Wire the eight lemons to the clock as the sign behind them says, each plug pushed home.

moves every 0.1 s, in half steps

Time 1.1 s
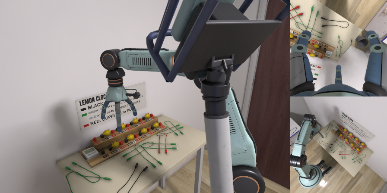C520 R468582411501600500422500437142t500418647i571541647m429541647e549531384

hold
B505500501
B518499503
B533497505
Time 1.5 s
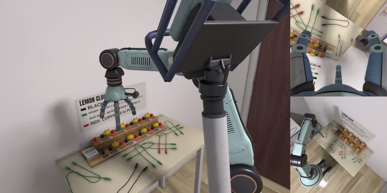C520 R465581413500600500422500437142t500418647i571541647m429541647e547531387

B545496507
B550496508
B547497508
B535497506
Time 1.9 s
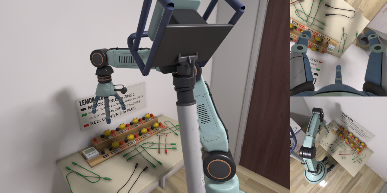C520 R453582428501600500424500435142t500418647i571541647m429541647e536531403

B519498503
hold
hold
hold
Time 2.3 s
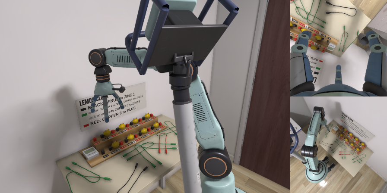C520 R451582430501600500424500435142t500418647i571541647m429541647e533531407

hold
hold
hold
hold
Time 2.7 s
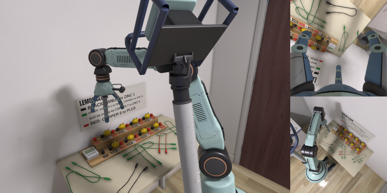C520 R451582430501600500424500435142t500418647i571541647m429541647e533531406

hold
hold
hold
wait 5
R500504500t500501500i499500500m501500500
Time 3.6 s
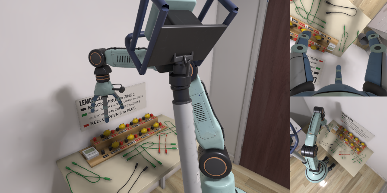C520 R451582431501600500424500435142t500418647i571541647m429541647e533531407

R506518501502500496500t500512500i490494500m510494500
R512536501505500491500
R516548500509498489500t500511499i491495499m509495499
R516554500511498489500t500507499i491495499m509495499
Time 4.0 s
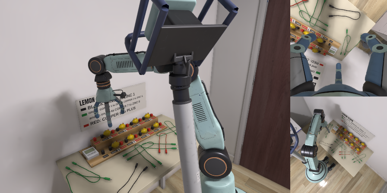C520 R454590431507600505425508435122t500431647i560534647m440534647e533531406

R518554500511498491500t500506500i490495500m510495500
R518554500513496490500t500505500i490494500m510494500
R518554502515494492500t500506500i489494500m511494500
R518556500515492492500t500507500i490494500m510494500
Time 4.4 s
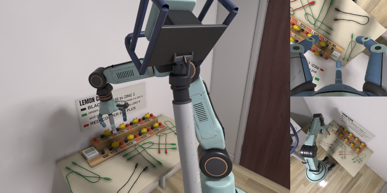C520 R458602431513598515428520433098t500439646i547528647m453528647e534531405

R518554500515490492500t500508500i490494500m510494500
R518554500517490494500t500508500i490494496m510494496
R518556500517488494500t500508500i490494493m510494493
R520556500515486494500t500509500i489494488m511494488
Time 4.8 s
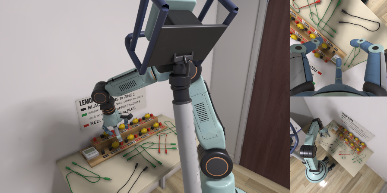C520 R462614432516595528435532431071t500449647i534520642m466520642e534530404

R518554500515484494500t500510499i489494489m511494489
R520554500516484496500t500512494i490494493m510494493
R520556500514484496500t500512490i491494497m509494497
R520556500511482495500t500512488i495497499m505497499
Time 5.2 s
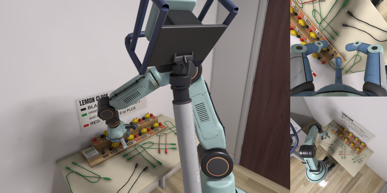C520 R466625432515591539444540428046t500462641i524514633m476514633e534530404

R518556502511482495500t500511492i495497500m505497500
R518554502510482497500t500509495
R520554500507482495500t500506498i498499500m502499500
R520554500507482495500t500505500
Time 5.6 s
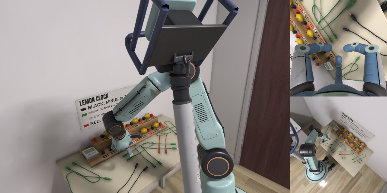C520 R470637433513587548456548424031t500474633i519511633m481511633e532531403

R518556502506484495500t500502501
R518556502503484494500t500503500
R520556502501486492500
R520556502501486492500
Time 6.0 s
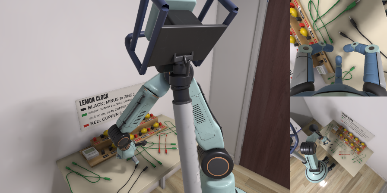C520 R474650433511585552469552421029t500477633i519511633m481511633e527533403

R518554502501488492500
R518552500499490492500
R516548500497494492500
R512538503499496492500
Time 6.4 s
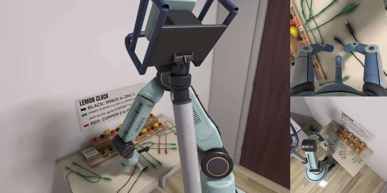C520 R478660434512584552477553419028t500478633i519511633m481511633e520536404

R508522501
hold
hold
R500500500
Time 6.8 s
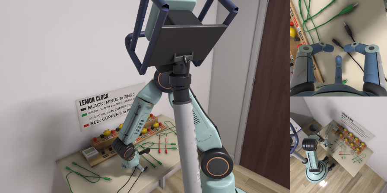C520 R479663434513584552479554419028t500478633i519511633m481511633e518537405

R502500500498502500500
R511500495498512500500
R523502489500526500500
R526502485500538500500
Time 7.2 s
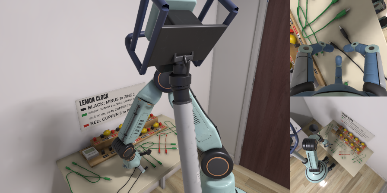C520 R482663432520584550468554422028t500478633i519511633m481511633e517537405

R528502485500544500500
R526502485500542500500
R523502487500532498500
R515502492500518498500
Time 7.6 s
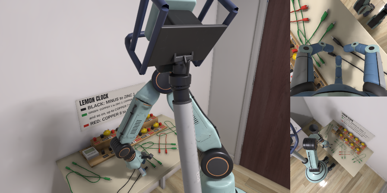C520 R488663429533584543448554433028t500478633i519511633m481511633e516538405

hold
R502500500
hold
R502500502
R511506511
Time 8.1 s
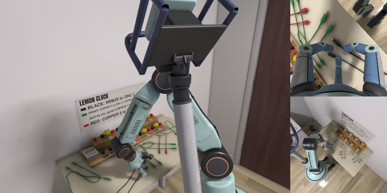C520 R489663429533584542448554434028t500478633i519511633m481511633e516538405

R523512522
R527520527500498500500
R527526525
R518528516
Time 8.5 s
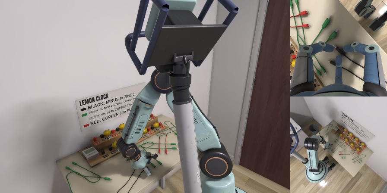C520 R494668434533584543449554433028t500478633i519511633m481511633e516539408

R507524509
R497514508
R493506507
R494506505
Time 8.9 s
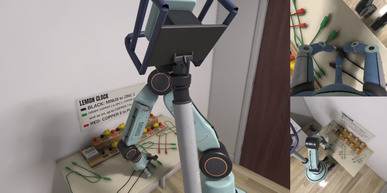C520 R494671436533584543449554433028t500478633i519511633m481511633e513541409

R498510502
R498508500
hold
hold
Rt500504500i496500501m504500501
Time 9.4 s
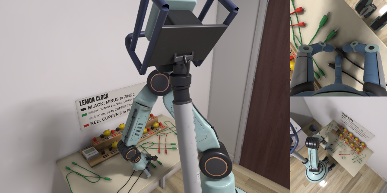C520 R494672436533584542449554433027t500478633i519509632m481509632e512542409

Rm504499501
Rt500504500i496500501
Rt500504500i495500501m504499501
Rt500504500i495499500m504499500
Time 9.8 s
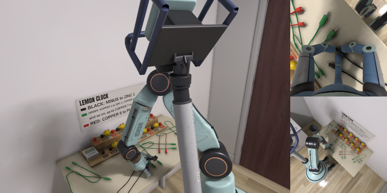C520 R494672436533584542448554433017t500483633i515507632m485507632e512542409

Rt500504500i495499500m505499500
Rt500504500i495499500m505499500
Rt500499500i495499500m502500500
Rt500500499i499501500
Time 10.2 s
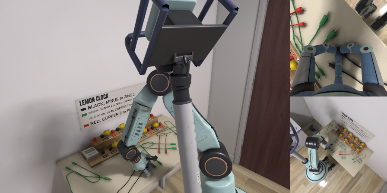C520 R494672436533584543449554433011t500485633i512505633m488506633e512542409

Rt500503498i495498497m505498497
Ri495499496m505498496
Rm506498496
Rt500502499i493498495m507498495
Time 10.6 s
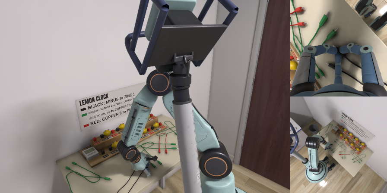C520 R494672436533584543449554433009t500487631i512505632m488505632e512542409

Rt500502499m508497495
Ri492497494
Rt500502500i491497494m509497494
Ri490497493m510497493
Rt500502500i489497493m511497493
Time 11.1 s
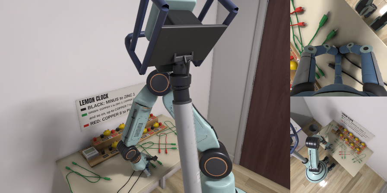C520 R494672436533584543449554433008t500489629i512504632m489505632e512542409

R502500500t500502500i488497492m512496492
R502486500i487496491
R500466500i486496490m513496490
R498444500501502506500t500502501m514496490
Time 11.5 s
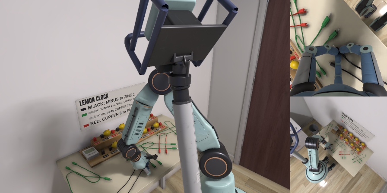C520 R494669436533584543449554433007t500490629i512504632m489505632e515540409

R496428500504508514500
R494408499505516526500t500501501i485496489
R490394497506522536500m514496489
R484378498505530542500
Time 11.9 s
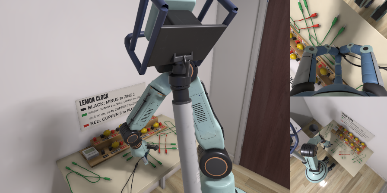C520 R492650436522588543433545441007t500491629i512505633m489505632e536530405

R480370498504538548500m515496489
R478364501500544550500
R478364501496546551500
R480366500492546549500
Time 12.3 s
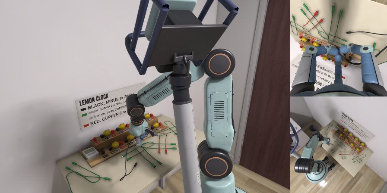C520 R487621435500592539407515467007t500491629i512505633m489505632e563525400

R484366500487548548500
R490366501483546546500t500500501i485497488m515497488
R494364501483544546500
R498364500483542544500
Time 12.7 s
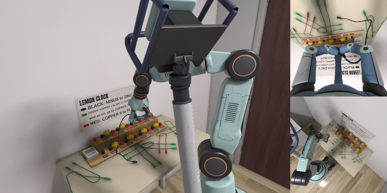C520 R484592435480593532402478501007t500491629i512505632m489505632e580527395

R498364500483538542500t500499502
R498366502483532540500
R500368502485528540500t500499503i484497488
R500368500488522538500
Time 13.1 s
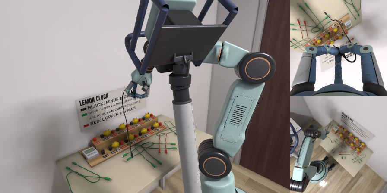C520 R483562435459587528418452530007t500490629i512505632m489505632e588528390

R500368500492516533500
R498370500496508521500
R496376500499502508500
R494392501
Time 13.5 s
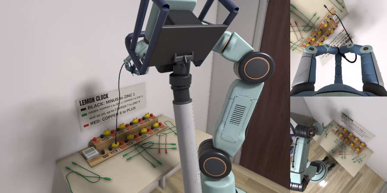C520 R483533435447580528429440538008t500489631i511505633m489506632e585528392

R494410503
R496428502m516497488
R496446500
R496470500
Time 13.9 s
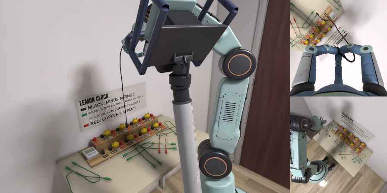C520 R482516435447580528429440538008t500489631i511505633m489506632e574526397

hold
R500500500
hold
Rt500500501i484497488
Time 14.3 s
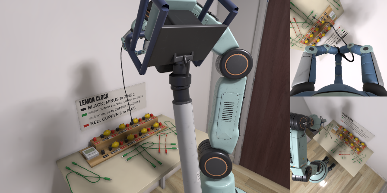C520 R482515435447580528429440537008t500489631i511505633m489506632e573526397

hold
hold
hold
hold
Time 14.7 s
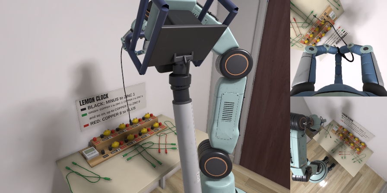C520 R482515435447580528429440537008t500489632i511505633m489506632e573526397

hold
hold
hold
hold
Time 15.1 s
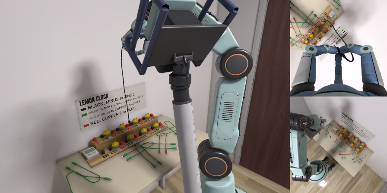C520 R482515435447580528429440537008t500489632i511505633m489506632e573526397

hold
Ri484498487
hold
hold
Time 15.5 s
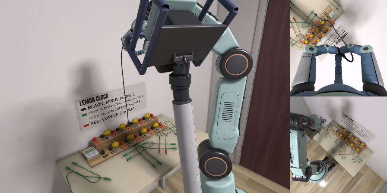C520 R482515435447580528429440537008t500489632i512506632m489506632e573526397

Rm516497488
hold
hold
Ri484497488
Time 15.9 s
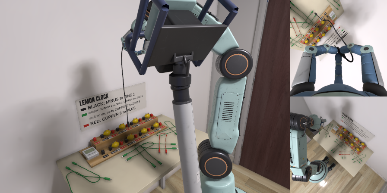C520 R482515435447580528429440537009t500489632i512506632m489506632e573526397

hold
hold
hold
hold
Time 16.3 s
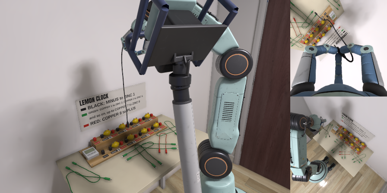C520 R482515435447580528429440537009t500489632i512506632m489506632e573526397

hold
hold
hold
hold
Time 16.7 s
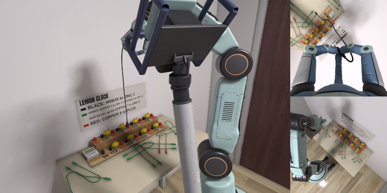C520 R482515435447580528429440537009t500488632i512506632m489506632e573526397

Ri484498488
Rt500501499
hold
hold
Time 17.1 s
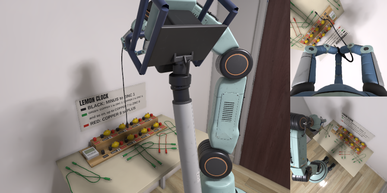C520 R482515435447580528429440537009t500488632i512506632m489506632e573526397

hold
hold
Rm515497489
R500506498500500498500
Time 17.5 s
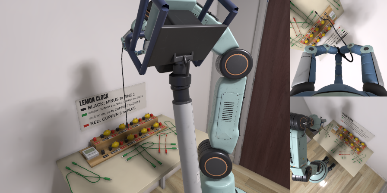C520 R482515435447580528429440537009t500488631i512506632m489506632e573526397

R497518492497496494500
R494534487497494492500
R494554483497494492500
R494572483495494493500
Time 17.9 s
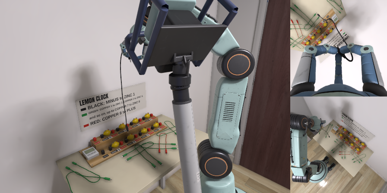C520 R481523432450583525425445536009t500488631i512506632m489506632e576526397

R494588485495494493500
R494600485497494490500
R496602482497494490500
R494602483495494493500
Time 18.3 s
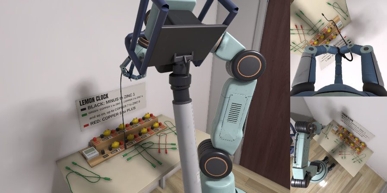C520 R480544428455587521420451534009t500488631i512506632m489506632e583527395

R494602485495494493500
R494604485495494491500
R496604484495494491500
R491604493499500490500
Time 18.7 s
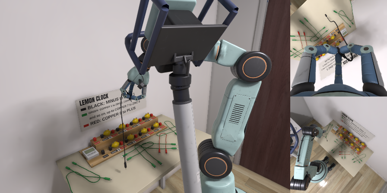C520 R479567425460590516416457532009t500488631i512506632m489506632e586528393

R480600518511514487500
R468602540520524486500
R461604547529528489500t500500501
R461602549536530498500
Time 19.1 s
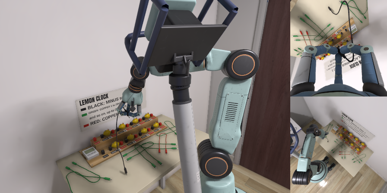C520 R473589432472590533417460539008t500489631i511506632m489506632e576526398

R460602553541526507500
R456596555540520515500
R450594558535516522500
R447590561527510527500t500501500
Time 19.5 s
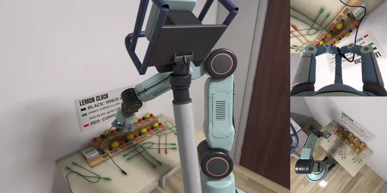C520 R464610445472575560428442538009t500488632i511506632m489506632e559526401

R447586563518506530500
R445586565506504534500
R443586565496502533500
R445586567489502527500
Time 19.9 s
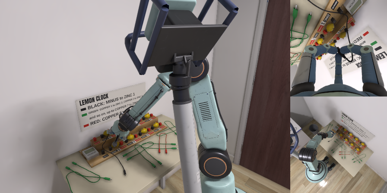C520 R453626457461564566442427537009t500488632i511506632m489506632e539529405

R447582565485502524500
R451578562484504520500
R458570551485504512500
R466558540489502507500
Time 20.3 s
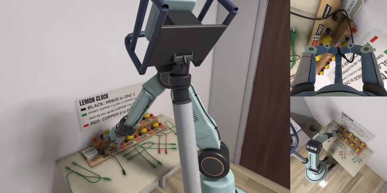C520 R442646470453565559455425548009t500488632i511507632m489506632e522538415

R475546531494500505500
R484534520
R493516509
Ri485497489
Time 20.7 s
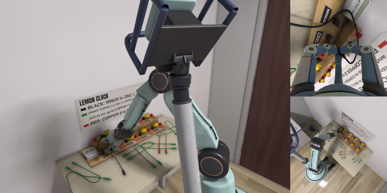C520 R438654475452566557456425550009t500488632i511507632m489506632e516543419

hold
hold
hold
hold
hold
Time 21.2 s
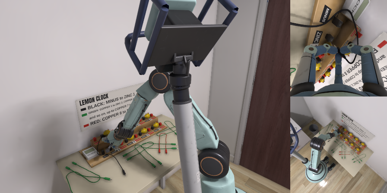C520 R438654475451566557456425549009t500488632i511507632m489506632e516543419

R494514503504496496500
R491528505505492493500
R493526505506492495500
R497516506m515498489
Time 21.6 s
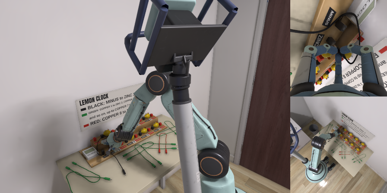C520 R436658476451566557452425545009t500488632i511507632m489506632e513545421

R499510506500500500500t500501499
R499510506
R498510502
R500512500t500500501
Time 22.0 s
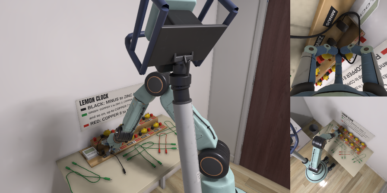C520 R436660477451565558452425545009t500489630i511507632m489507632e511547422

Ri485496489
hold
R500508498
hold
